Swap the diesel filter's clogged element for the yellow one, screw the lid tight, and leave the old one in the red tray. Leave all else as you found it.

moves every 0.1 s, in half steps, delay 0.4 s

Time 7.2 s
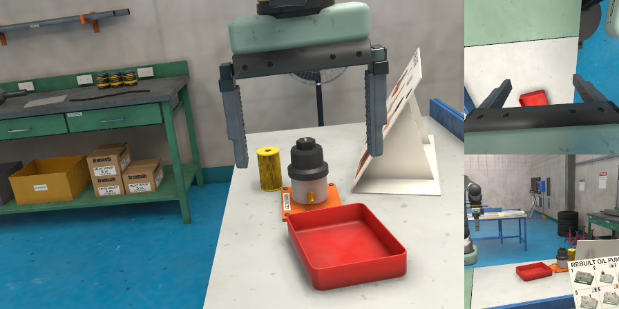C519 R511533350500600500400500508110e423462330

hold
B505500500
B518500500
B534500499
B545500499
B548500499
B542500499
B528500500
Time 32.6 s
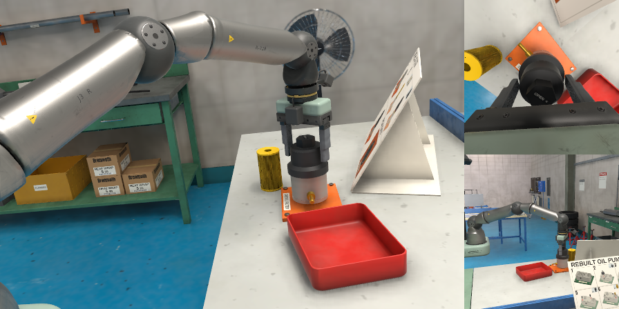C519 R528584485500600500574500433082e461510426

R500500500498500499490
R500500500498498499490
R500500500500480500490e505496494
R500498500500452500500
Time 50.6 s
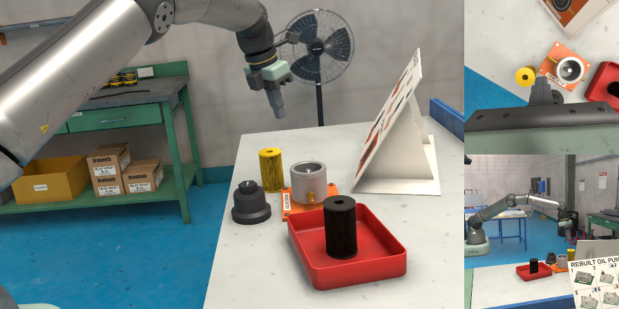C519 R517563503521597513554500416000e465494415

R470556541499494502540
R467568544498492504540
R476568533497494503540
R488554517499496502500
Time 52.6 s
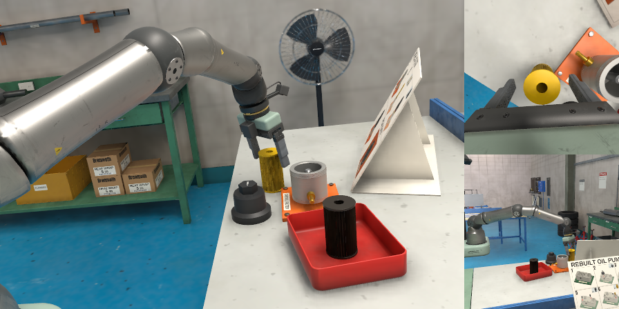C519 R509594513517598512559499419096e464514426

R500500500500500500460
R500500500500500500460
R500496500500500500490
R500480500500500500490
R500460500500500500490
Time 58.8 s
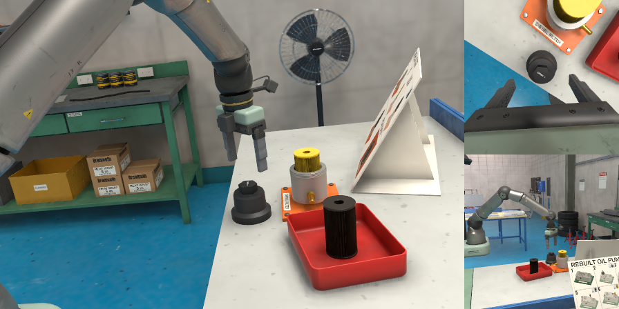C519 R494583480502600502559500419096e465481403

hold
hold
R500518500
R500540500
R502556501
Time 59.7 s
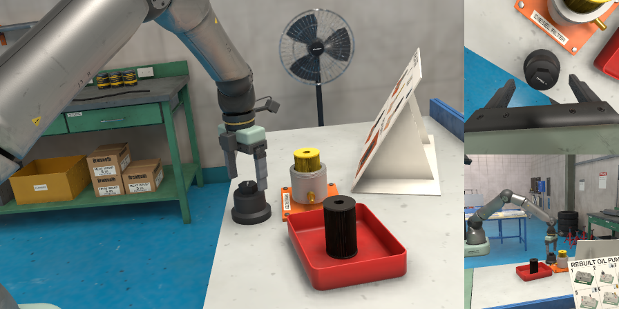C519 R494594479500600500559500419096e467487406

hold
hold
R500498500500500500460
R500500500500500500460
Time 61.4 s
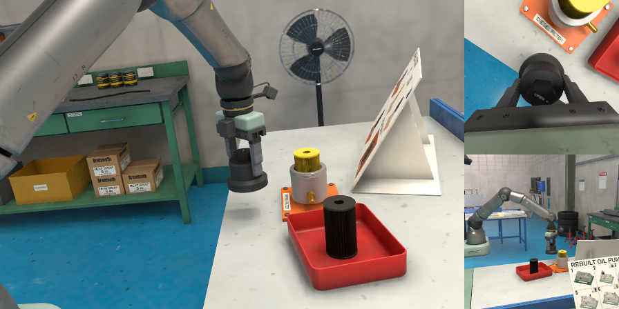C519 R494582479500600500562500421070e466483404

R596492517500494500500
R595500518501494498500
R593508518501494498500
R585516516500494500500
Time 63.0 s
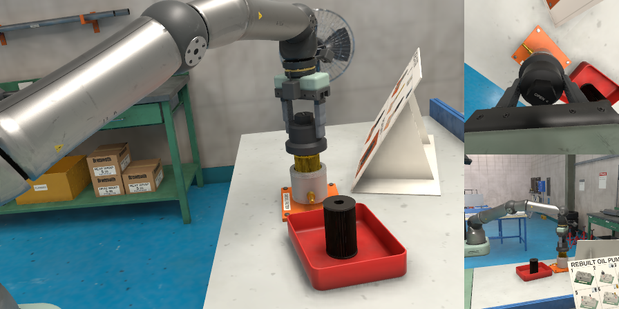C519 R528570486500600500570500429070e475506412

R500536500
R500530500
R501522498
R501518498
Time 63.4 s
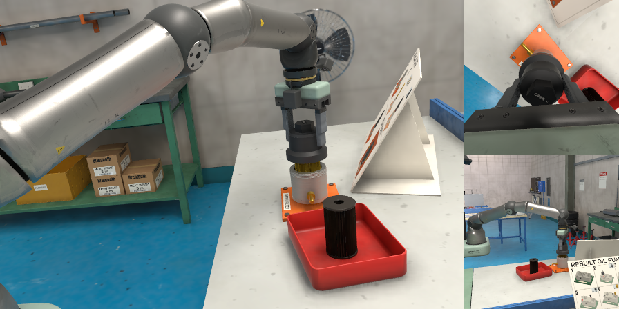C519 R528576486500600500573500432070e476507412

R500510500
hold
hold
R500504500500526500500
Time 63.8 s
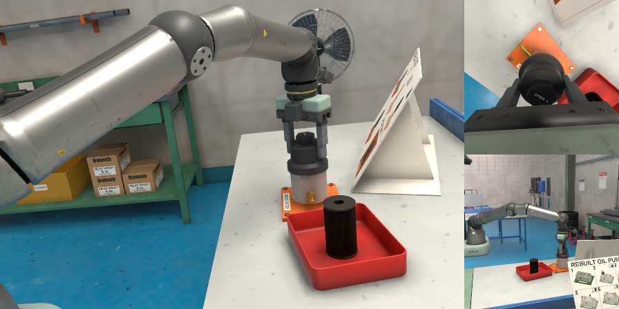C519 R528582486500600500574500433070e477509412

R500504500500558500500
R500504500500584500500
R500504500500600500500
R499504502500606500500
R500504500500608500500
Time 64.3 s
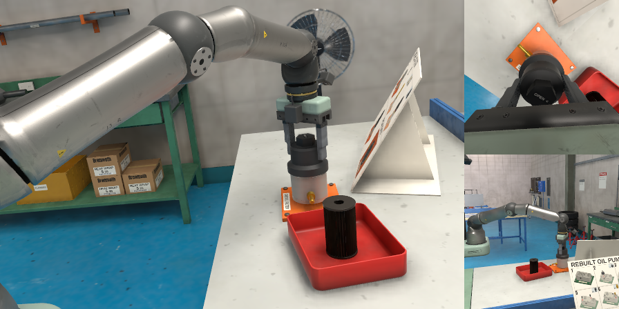C519 R528583486500600500568500427070e477509412

R500504500500610500500
R500504500500610500500
R500504500500608500500
R499504502500608500500
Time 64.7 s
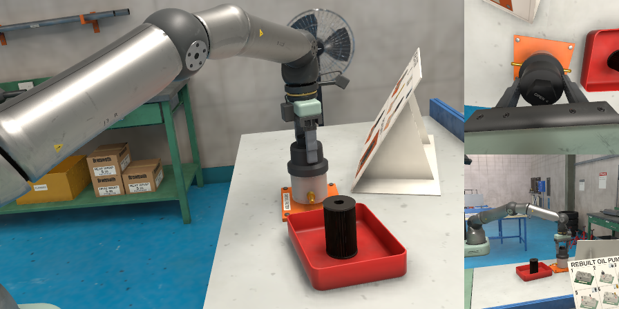C519 R528583486500600500504500400070e475508414

R500504500500610500500
R500504500500610500500
R500504500500608500500
R500504500500608500500
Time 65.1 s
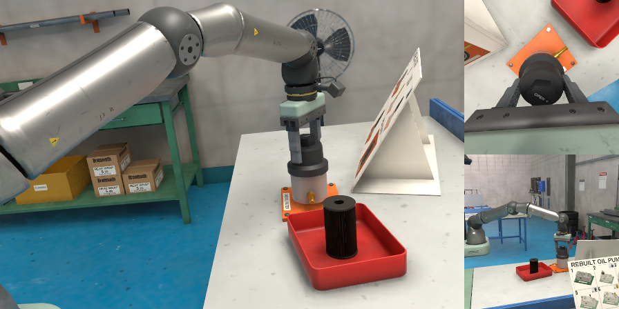C519 R528583486500600500428500430070e473508416

R500504500500610500500
R500504500500610500500
R500504500500608500500
R500504500500608500500
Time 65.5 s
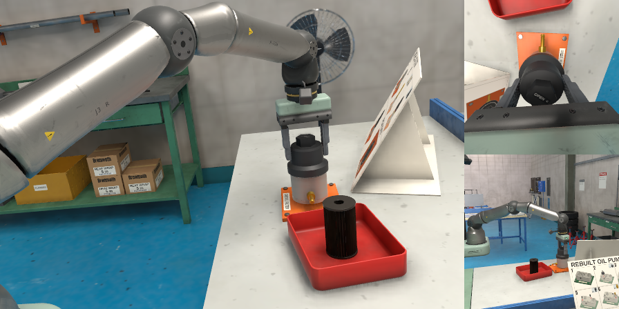C519 R528583486500600500400500506070e470507418

R500504500500610500500
R500504500500610500500
R500504500500608500500
R500504500500608500500
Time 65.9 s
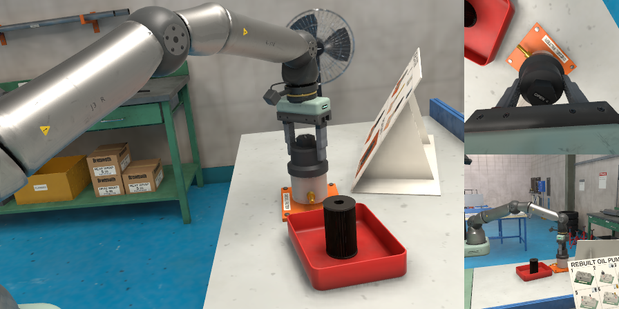C519 R528583486500600500438500578070e468507420

R500504500500610500500
R500504500500608500500
R500504500500608500500
R500504500500610500500
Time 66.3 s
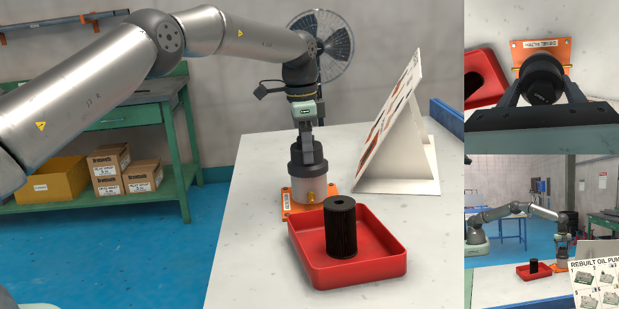C519 R528583486500600500516500599070e466508422

R500504500500610500500
R500504500500610500500
R500504500500608500500
R500504500500606500500
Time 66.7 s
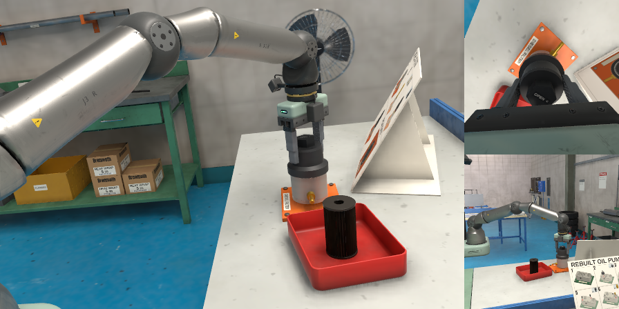C519 R528583486500600500584500555070e464509424

R500504500500590500500
R500504500500570500500
R500504500500540500500
hold
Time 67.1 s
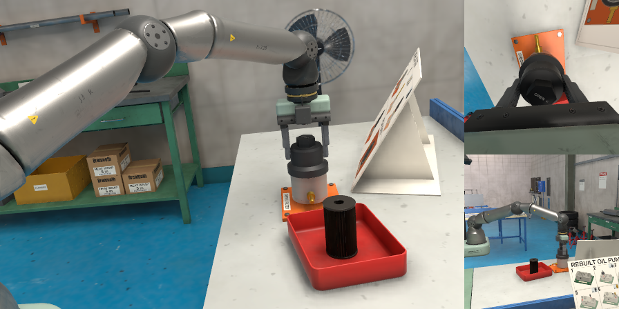C519 R528583486500600500597500475070e462510426

hold
R500500500
hold
hold
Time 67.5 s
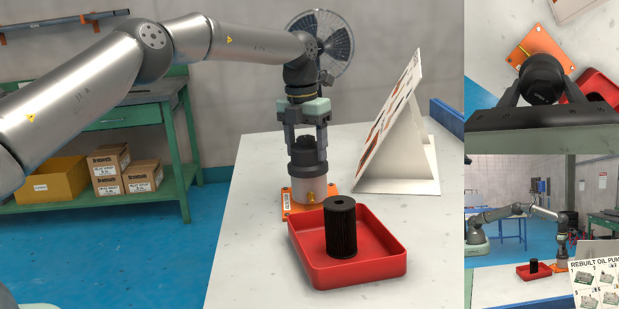C519 R528583486500600500571500430070e461510427

hold
R500500500500500500512
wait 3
R500500500500498500500
R500502500500478500500
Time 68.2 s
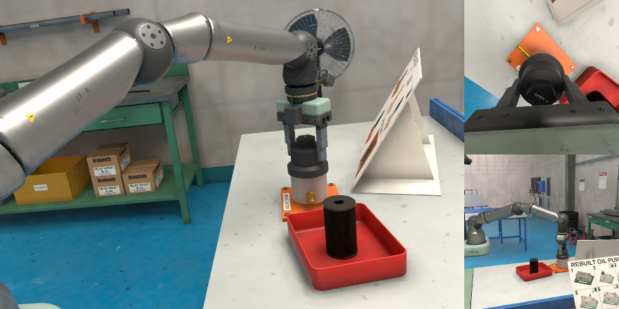C519 R528583486500600500571500429070e460510427

R500504500500452500500
R500502500500424500500
R500500500500402500500
R499500502500394500500
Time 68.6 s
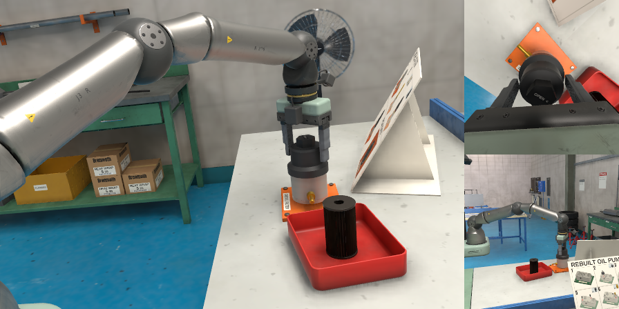C519 R528584486500600500573500432082e460510427

R499500502500394500500
R500498500500392500500
R500498500500392500500
R500500500500392500500
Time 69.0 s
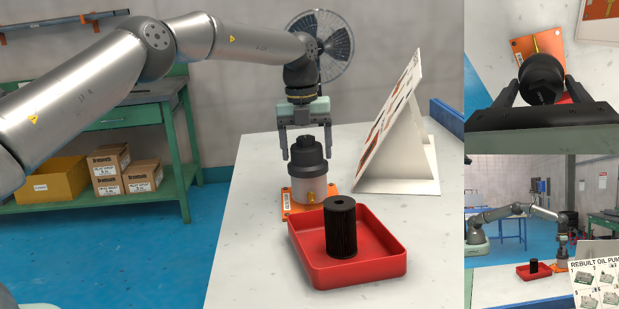C519 R528584486500600500599500488082e462510426

R500502500499392502500
R500500500499394502500
R500500500500394500500
R500500500500392500500
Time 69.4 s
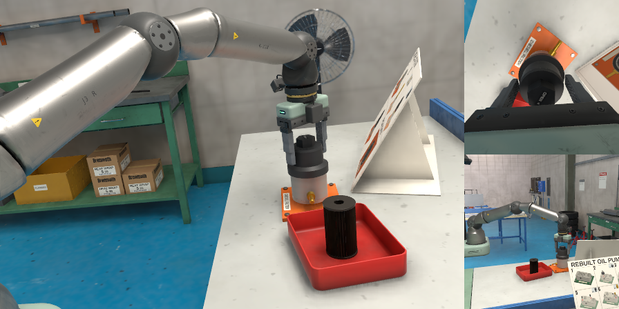C519 R528584486500600500576500565082e464508424

R498500499500392500500
R500500500500392500500
R500498500500392500500
R500500500499392502500
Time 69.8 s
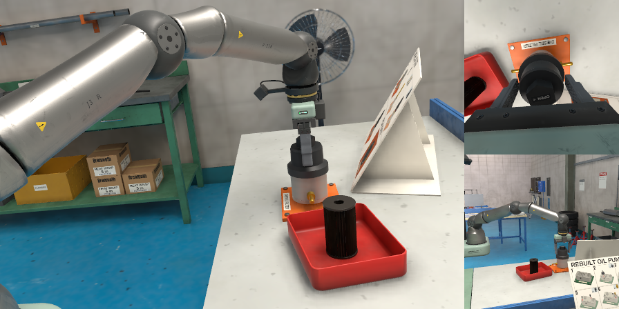C519 R528584486500600500503500600082e466508422

R500500500500394500500
R500500500500394500500
R500498500500392500500
R502500501500392500500
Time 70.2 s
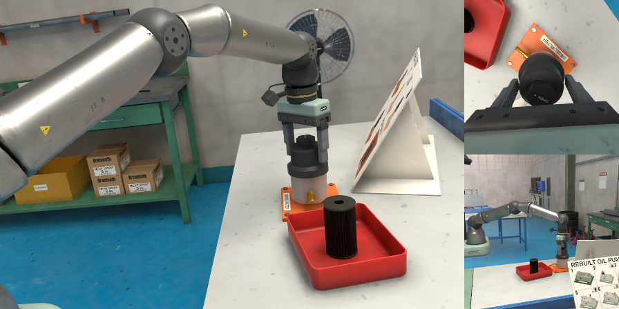C519 R528584486500600500428500569082e468507420

R500500500500392500500
R498500499500392500500
R500498500500392500500
R499498502500394500500
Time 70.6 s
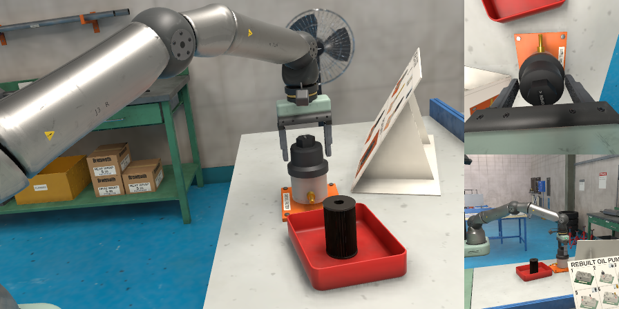C519 R528584486500600500400500493082e470508418

R500500500500394500500
R500500500500392500500
R500500500500392500500
R500500500500392500500
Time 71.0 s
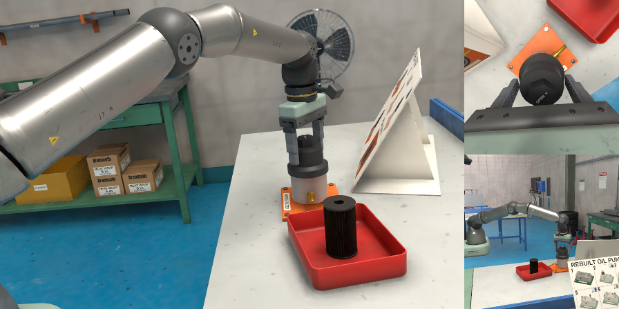C519 R528583486500600500438500421082e472508416

R500500500500394500500
R499500502500408500500
R500500500500428500500
R500500500500456500500
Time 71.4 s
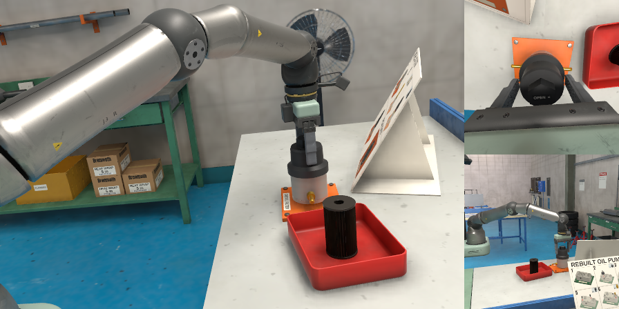C519 R528583486500600500517500401082e475508414

hold
R500500500500498500500
R500500500
R500500500500500500460
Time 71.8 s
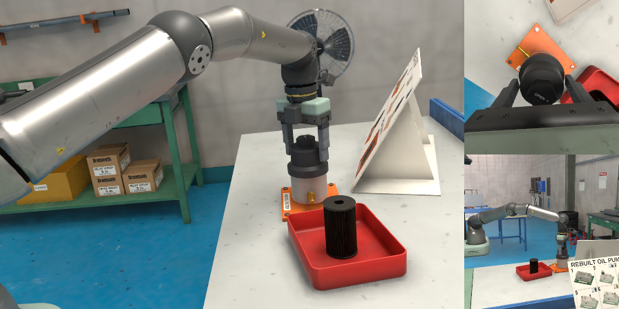C519 R528583486500600500572500431082e476509413

R499500502500500500460
R500500500500500500460
R500500500500500500490
R500500500500502500490
R500500500500522500490
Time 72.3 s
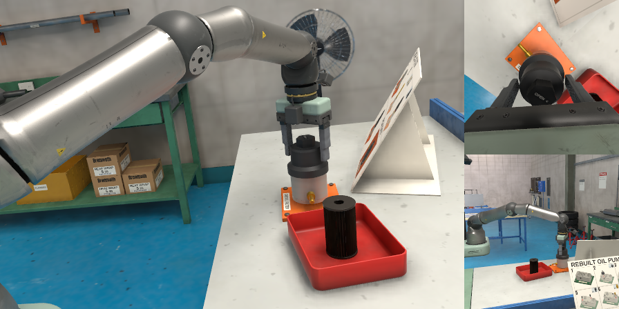C519 R528583486500600500574500433074e476509413

R500500500500550500500
R500500500500578500500
R500500500500598500500
R500500500500606500500
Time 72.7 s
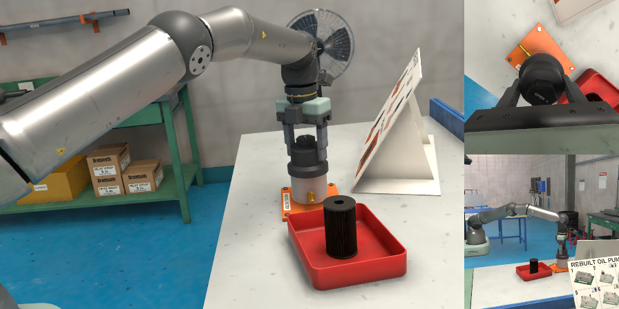C519 R528583486500600500572500431070e476509413

R500500500500606500500
R500500500500608500500
R500500500500608500500
R500500500500608500500
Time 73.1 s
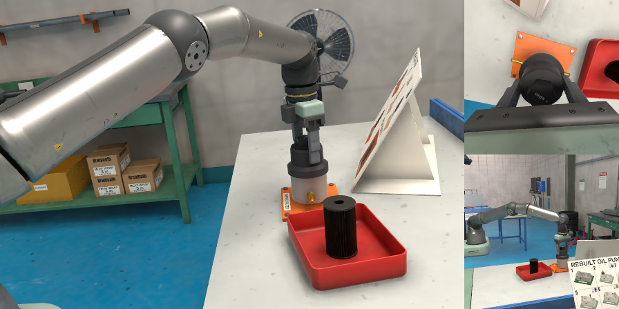C519 R528583486500600500517500401070e475509414

R499500502500608500500
R500500500500608500500
R500500500500606500500
R500500500500606500500
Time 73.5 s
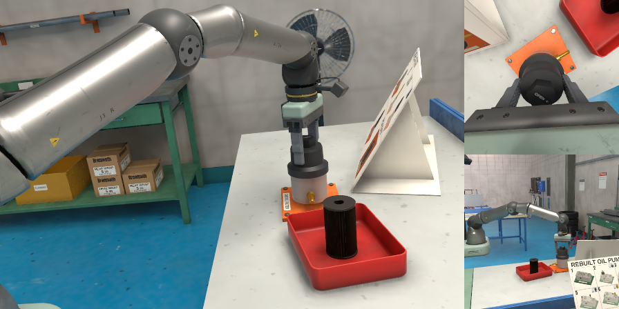C519 R528584486500600500439500421070e473508416

R500500500498608499500
R499500502498608499500
R500500500500608500500
R500500500500608500500
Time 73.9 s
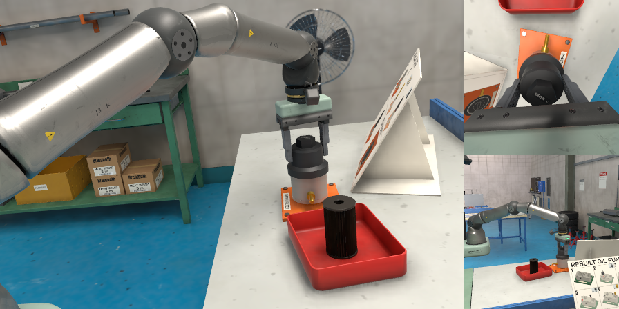C519 R528584486500600500400500492070e471508418

R500500500500608500500
R500500500500608500500
R500500500498606499500
R500500500498606499500
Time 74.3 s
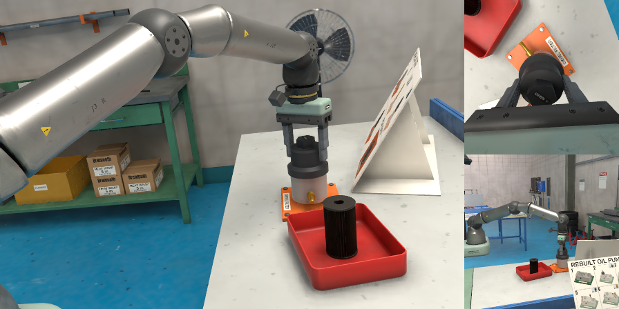C519 R528584486500600500427500569070e468508420

R500500500498608499500
R500500500498608499500
R500500500498608499500
R500500500498608499500
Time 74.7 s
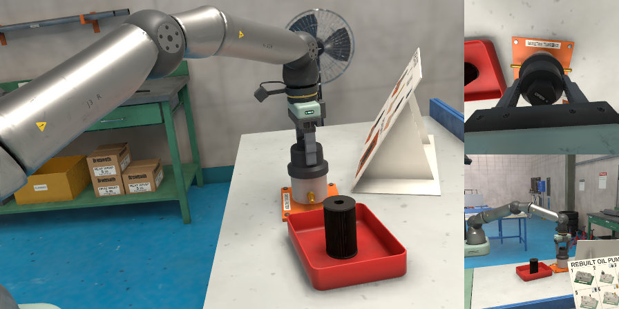C519 R528584486500600500502500600070e466508422

R500500500500606500500
R500500500500608500500
R500500500499608502500
R500500500499608502500
